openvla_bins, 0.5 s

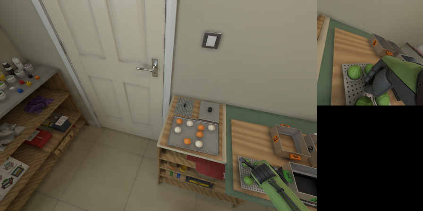R 467 327 752, 1 65 76, 84 -41 34, 7, tips 15 34 124, 24 56 126, 7 56 126, -10 42 59. Base. Camera 821, 0 -67 -74

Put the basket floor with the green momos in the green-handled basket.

112 89 79 148 93 86 0 127 129 128 128 128 128 128 128 128 128 128 127 128 128 128
